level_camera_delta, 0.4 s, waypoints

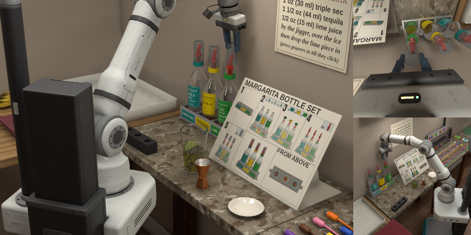R 195 518 1899, 13 99 10, -57 -1 82, 38. Base. Camera 865, 0 38 92, 100 0 0

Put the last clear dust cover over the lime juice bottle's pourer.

R495517500500500500498 B500500500
